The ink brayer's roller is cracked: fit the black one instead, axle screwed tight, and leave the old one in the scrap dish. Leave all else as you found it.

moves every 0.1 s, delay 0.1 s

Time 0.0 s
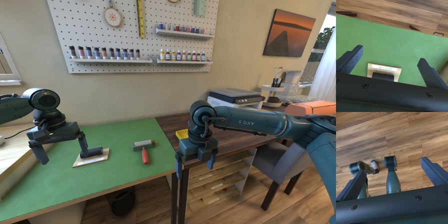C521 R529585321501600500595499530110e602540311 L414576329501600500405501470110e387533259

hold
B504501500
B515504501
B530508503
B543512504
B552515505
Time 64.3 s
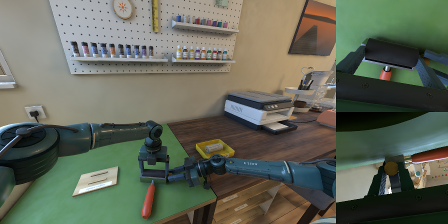C521 R505613341408539508491501400025e615566297 L490610343500600500600500491100e440536290

hold
R498500500500500501515 L502501500500500499510
hold
hold
hold
R502497500 L500498499
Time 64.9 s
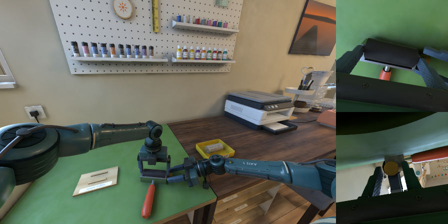C521 R505613341408538508492501400040e614567298 L490610343500600500600500491110e440536290

R509484499 L500487498503500500500
R517470498502499499500 L500476497507500500500
R519465498512495498500 L498481494516500499500e479469489
R517467499521490497500 L498495490524500498500e476465485
R512475501530485495500 L499501486527500498500e483465484
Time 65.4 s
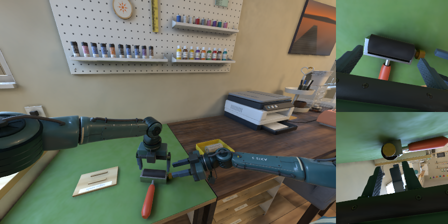C521 R511603340408539508494508400040e619561293 L490604342501599512600500491110e435528288

R507485501538482494500 L500501485528500497500e495467485
R504491501541480495500 L499502484527501497500e501474488
R504492501539481495500 L499502484526501497500e502487494
R503492502539481494500 L500500485525501497500e499503501
R503492501542479494500 L501499487523500497500
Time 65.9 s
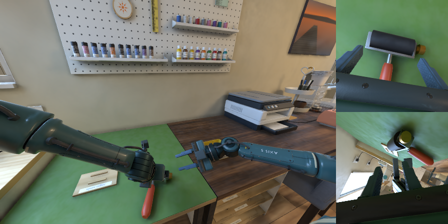C521 R515594341410543507527566430040e622558290 L489605334505581559600501491110e431513281

R502493501544477494500 L501498490519500497500
R498498501544476494500e498498504 L502498495511500499500
R494502501543476494500 L501499499504500500500
R493503501537479495500
R495504500527484496500
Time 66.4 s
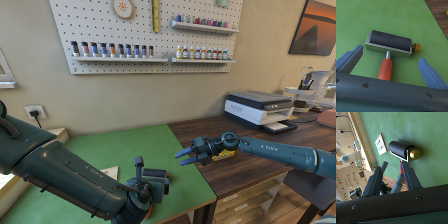C521 R515591341413548506549586514040e621557292 L489604329507562578600500491110e431518283

R497502500515491498500
hold
hold
L500502500500500500460
L498510500500501500460
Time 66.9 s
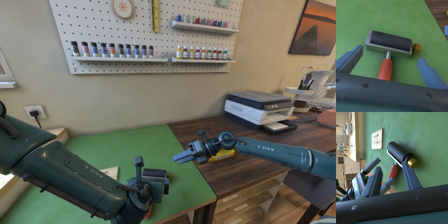C521 R513592341414550505547577543040e620558293 L489604329507562578600500491110e431518283

L497518501500501500460
L498522501500500499460
L499523500500500499460
L500520500500500500468
L500515500
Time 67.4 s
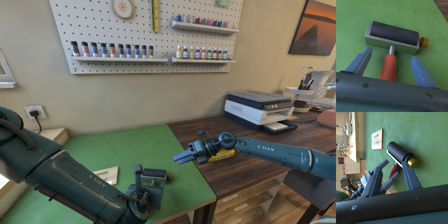C521 R513592341414550505547577543040e620558293 L488613329508562578599499490073e430526286

L500508500
hold
hold
L500500499500501500460
L500500499500501500460
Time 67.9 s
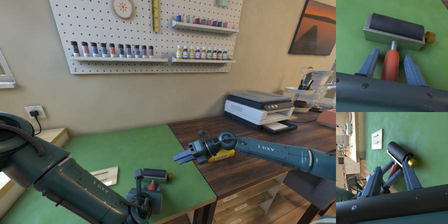C521 R513592341414550505547577543040e620558293 L488617330508561579599500490050e431529287

L501500500500500500460
hold
hold
hold
L500499500500500498500
L501493501499500493500
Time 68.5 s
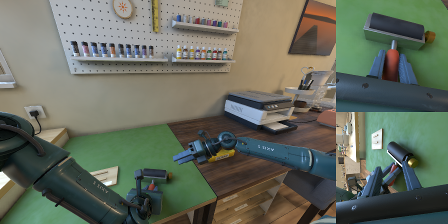C521 R513592341414550505547577543040e620558293 L488617329508561579599500490027e431529287

L502486501499499488500
L502482501499499483500
L501484500499499480500e466504489
L501488500499498479500e468513490
L501493500499498480500e469520490
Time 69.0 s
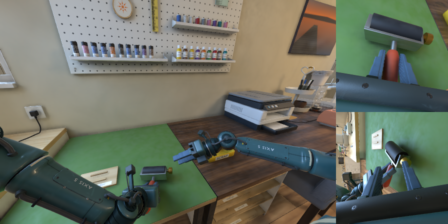C521 R513592341414550505547577543040e620558293 L489611329522560577597476491027e419529284

L501496500500499482500e475520491
L501497500500499486500e480518492
L501498499500500493500
L500499500501500498500
hold
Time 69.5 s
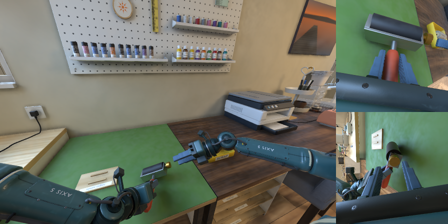C521 R513593341414550505547577543040e620558293 L489610329536554576586450494027e407538279

hold
R491509500502499502496e495514503
R481517501504498504500e489530506
R479518501504498503500e487532506 L500499500501500499500
R481513502503499502500
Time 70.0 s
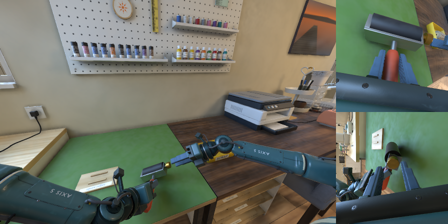C521 R509597341412548505544577546036e618565294 L489610329536554576586450494027e407539279

R487507501502499501500 L500498499
R495503500
hold
hold
R500500500500500500464
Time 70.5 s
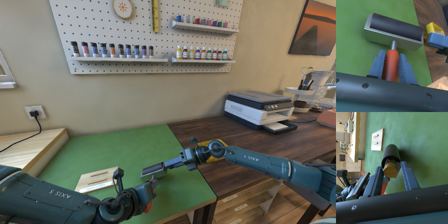C521 R503600342411546505542576549036e614571296 L489610329537553576586450494027e407539279

hold
hold
hold
R500500500499501500500
R500500500483509501500
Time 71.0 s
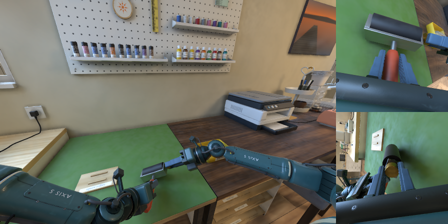C521 R503600342411546505542576549025e614571296 L489610329536553576586450494027e407539279

R499500500463520502500
R499500500451526502500
R499500500449527503500
R500501500449527503500
R500501500448527503500
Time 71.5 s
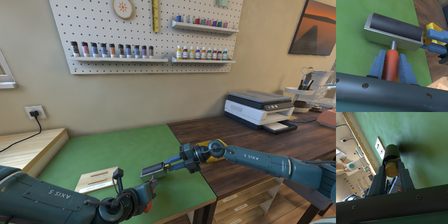C521 R503600342411546505544587477025e614568297 L489610329537553576586449494027e407539279

R499500500448527503500e500490504
R499500500449527503500
R499500500449526503500
R500500500448527503500
R500500500448527503500
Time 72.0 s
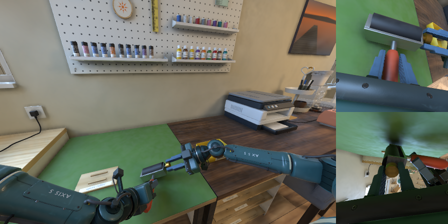C521 R503600342411546505507525403025e614564298 L489609329536553576586450494027e407539279

R499500500449527503500
R499500500449527503500e500488503
R499500500449527503500
R499500500449527502500
R499501499448527502500
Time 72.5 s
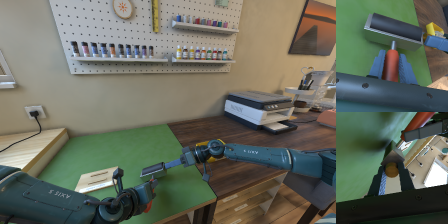C521 R503600342411546505463435433025e614559300 L489609329537553577586449494027e407539279

R499501499448527503500
R499501499448527503500
R499500499449527502500
R499500499449526502500
R499500499448526503500
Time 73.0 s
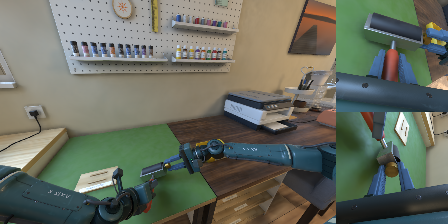C521 R503600342411546506459416535025e614555301 L489610329537553576586449494027e407539279

R499500499448526503500
R499500499448526503500e496485506
R498500499448526503500
R498500499448526502500
R498500499449526502500
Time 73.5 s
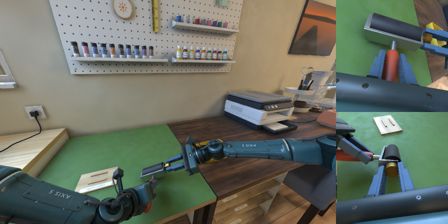C521 R504600342411545505499487599025e612549303 L489610329536553577586450494027e407539279

R499500499449527503500
R499500499448527503500
R498500499448526503500
R498500499450526502500
R498500499466518501500
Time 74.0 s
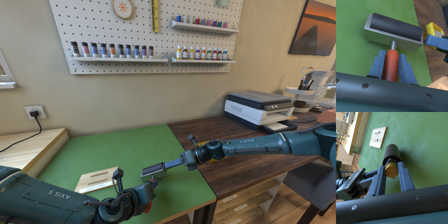C521 R504600342411546505540572556025e610542305 L489610329537553577586449494027e407539279

R498501499486507500500
hold
R499500499
hold
R499500499501500500513
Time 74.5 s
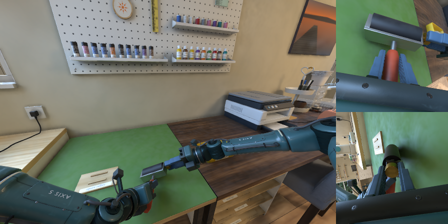C521 R504600342411546505546586524025e608539306 L489610329537553576586449494027e407539279

hold
hold
hold
R499500500502499499500
R499500500518490499500
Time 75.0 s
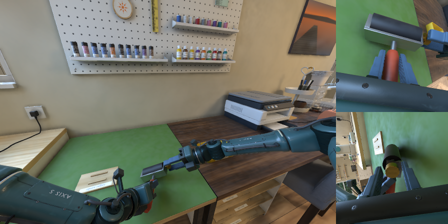C521 R503601342411546506546585524038e608539306 L489610329537553576586450494027e407539279

R500499500538480498500
R501500500549475497500
R501500500551474497500
R500500500551474497500
R500500500551474497500
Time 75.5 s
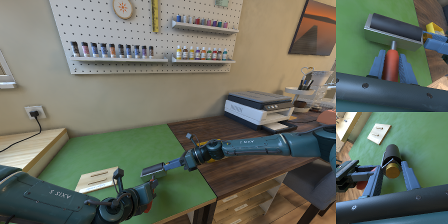C521 R503600342411546505525538589038e610544305 L489610329537553576586450494027e407539279

R500499500551473497500
R501500500551473497500
R501500500552474497500
R500500500552474498500
R500500500551473497500
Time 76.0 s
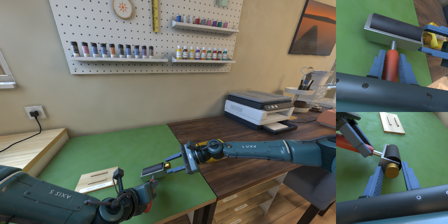C521 R503600342411546506477446581038e613551302 L489610329537553576586450494027e407539279

R501500500551473497500
R500499500552474497500
R500500500552474497500
R500500500551473497500
R501500500551473497500
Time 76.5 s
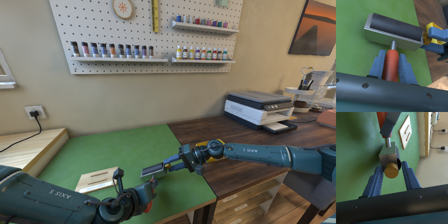C521 R503600342412546506453413485038e614557301 L489610329537553576586450494027e407539279

R500500500551474497500
R500500500551474497500e501506498
R500500499552473497500
R500500500552473497500
R500500500551473497500
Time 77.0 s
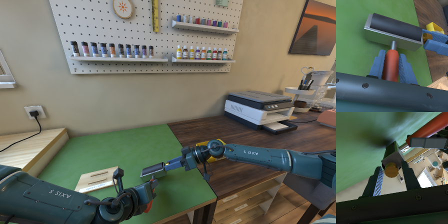C521 R503600342412546505480473406038e614561299 L489609329537553576586450494027e407539279

R500500500551473497500
R500500500552473497500
R500500500552473497500e501504498
R500499499551473497500
R500499500551474497500
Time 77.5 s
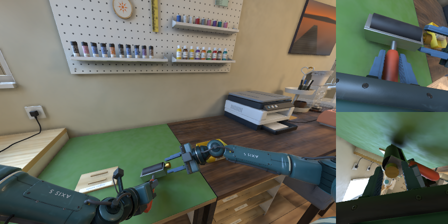C521 R503600342412546505528562427038e614566298 L489609329537553576586450494027e407539279

R500500500552474497500
R500500500552473497500
R500500500551473497500
R500500500550474497500
R501500500535482498500
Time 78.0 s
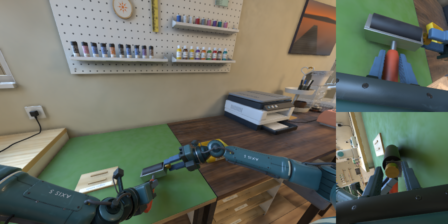C521 R503600342411546505546585526038e614570297 L489609329537553576586450494027e407539279

hold
R500500500502499500500
R499500500500500500500
R500500500500500500462
R500499500
hold
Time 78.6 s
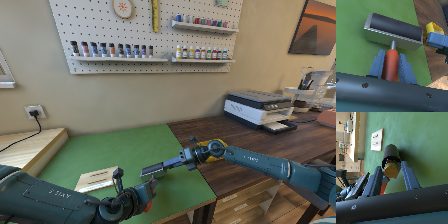C521 R503600342411546505542576549034e614572296 L489609329537553576586450494027e407539279

hold
R500500500499501500500
R500500500483509501500
R500500500462520502500e501491503
R500500500451525503500
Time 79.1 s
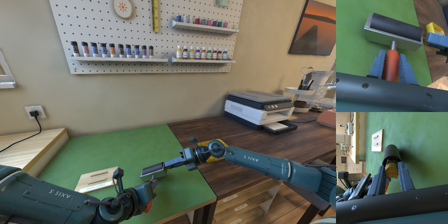C521 R503600342411546505544581539025e614571296 L489609329537553576586450494027e407539279

R500500500449527503500
R500500500449527503500
R500500499449527503500
R499500499448527503500
R499500500448527503500e499490504
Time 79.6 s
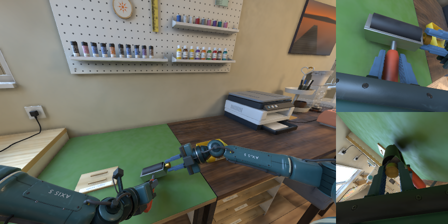C521 R503600342411546505533571438025e614567297 L489609329537553577586449494027e407539279

R499500500448526503500
R500500500449527503500
R500500499449527503500
R499499500449527503500
R499499500448527503500
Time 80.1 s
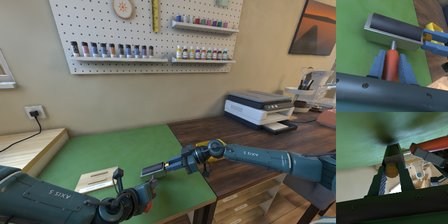C521 R503600342411546505487486402025e614563299 L489609329537553577586449494027e407539279

R499500500449527503500
R499500500449527503500e500488503 L500499500500500501500
R499500500449527503500
R499500500448527502500 L501499500
R499500500448527502500
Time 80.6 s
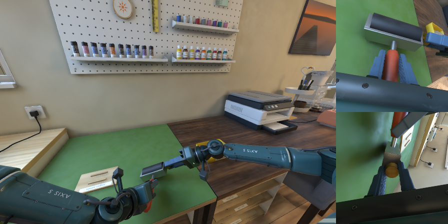C521 R503600342411545505455413482025e614557301 L489609329537553576586449494027e407539279

R499500500449527502500
R499500499449527502500
R499500499448526503500
R499500499448526503500
R499500499448526503500
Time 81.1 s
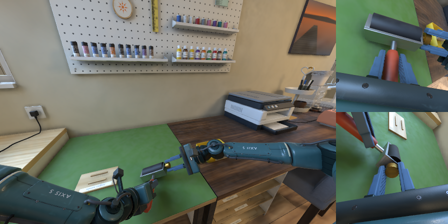C521 R503600342411546506472436572025e613553302 L489609329536553576586450494027e407539279

R499499499448526503500 L500499500
R498500499449526503500
R498500499449527502500e493482505
R498500499448527502500
R498499499448527503500
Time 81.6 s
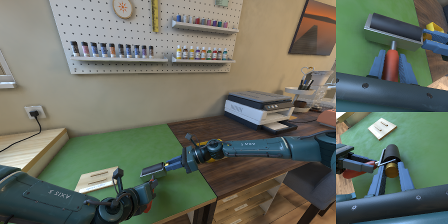C521 R503600342411546505519525595025e611546304 L489609329537553576586450494027e407539279

R499500499449527503500
R499500499450526503500
R498500499466517502500
R498500499486507500500
hold
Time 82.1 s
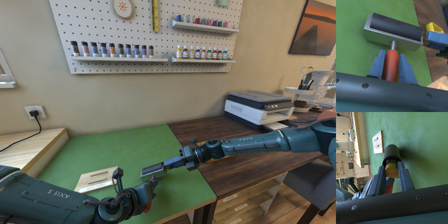C521 R503600342411546505545585527025e609539306 L489609329537553577586449494027e407539279

hold
R499500499501500500513
hold
hold
hold
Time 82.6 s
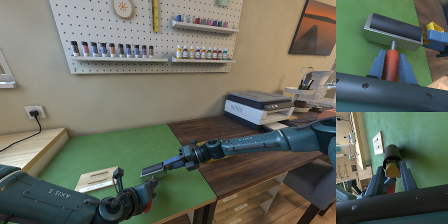C521 R503600342411546506546586524036e608539306 L489609329536553576586450494027e407538279

R499499500502499500500
R500499500518491499500
R500500500538480497500
R501501500549475497500
R501500500551474497500
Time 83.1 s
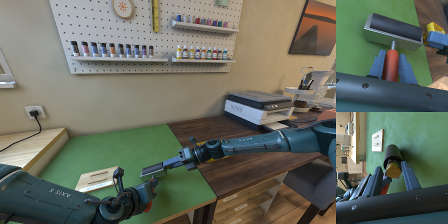C521 R503600342411546505542574553038e609541305 L489609329536553576586450494027e407538279

R501500500551473497500
R500499500551473497500
R500500500551474497500
R500500500552474497500
R500500500552473497500
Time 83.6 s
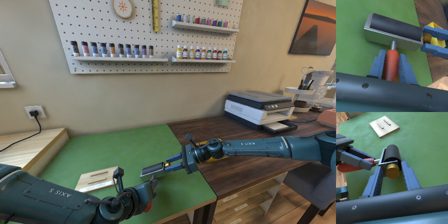C521 R503600342412546505501491600038e612548303 L489609329536553576586450494027e407538279

R500500500551473497500
R500500500551474498500
R501500500551474498500
R501500499551474497500
R500499500552474497500
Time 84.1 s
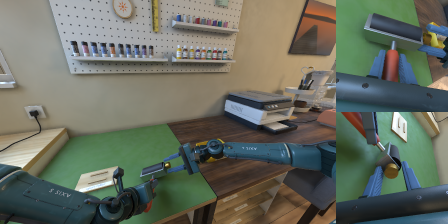C521 R503600342411546505460417539038e613555301 L489609329536553576586450494027e407538279

R500500500552473497500
R500500500551473497500
R500500500551474497500e501504498
R500500500552474497500
R500500500552473497500
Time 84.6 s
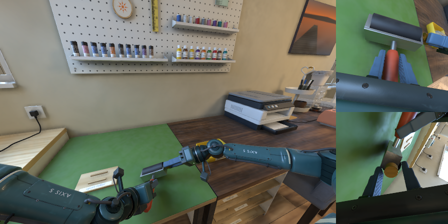C521 R503600342411546505461433437038e614560300 L489609329536553576586450494027e407538279

R500500500551473497500
R500500500551474497500
R500500499552474497500
R500500499552473497500
R500500500552473497500
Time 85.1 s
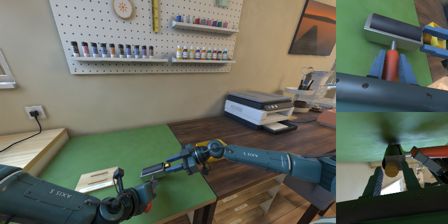C521 R503600342411546506505521402038e614565298 L489610329536553576586450494027e407539279

R500500500551473497500
R500500500551473497500e500504499
R500500500552474497500
R501499500552474497500
R501500500552473497500
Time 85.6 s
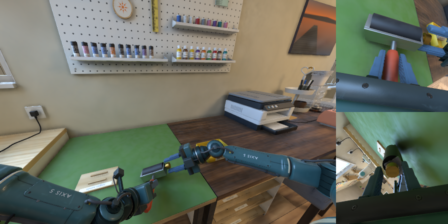C521 R503600342411546506543586473038e614568297 L489610329536553576586450494027e407539279

R500500500550474497500
R500500500534483498500
R500500500514493499500
hold
hold
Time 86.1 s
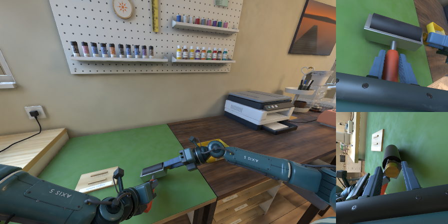C521 R503600342411546505542576549038e614572296 L489610329536553576586450494027e407539279

R500499499500500500462
hold
hold
hold
R499500500498501500500
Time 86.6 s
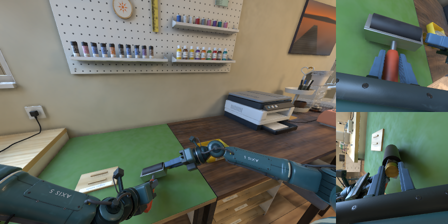C521 R503600342411546505542576549025e614572296 L489609329536553576586450494027e407539279

R499500500482509501500
R500500500462519502500
R500499500452525503500
R500500500449527503500e501489503
R499500500448527503500
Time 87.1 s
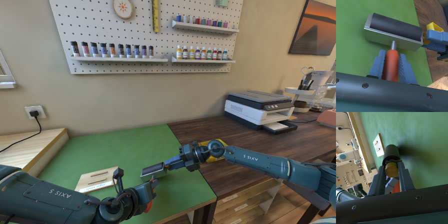C521 R503600342411546505545588488025e614569297 L489609329536553577586450494027e407539279

R499500500449527503500
R500500499449527503500
R500499499449527503500
R499499500448527503500
R499500500448527503500
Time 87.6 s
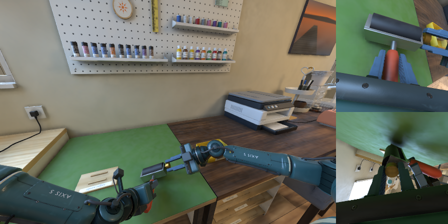C521 R503600342411546505517542411025e614566298 L489610329536553577586450494027e407539279

R499500500448527503500
R499500500449527503500e501488503
R499500500449527503500
R499499500449527503500
R499500500449528503500
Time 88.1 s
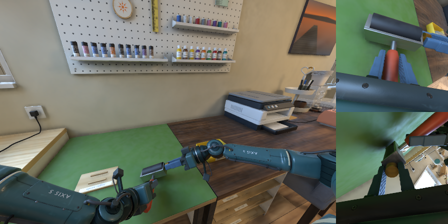C521 R503600342411546505470450419025e614561300 L489609329536553577586450494027e407539279

R499500500448528503500
R499500499448527503500
R499500499449526502500
R499500499449526502500
R499500499448527503500
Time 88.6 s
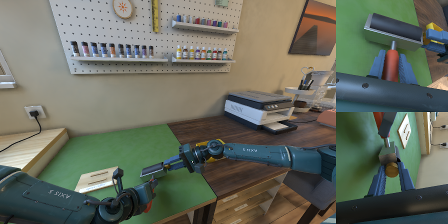C521 R503600342411546505455412514025e614557301 L489609329537553577586449494027e407539279

R499500499448527503500
R499500499448526503500e497485505
R498500499448526503500
R498499500448526503500
R499499499449526503500
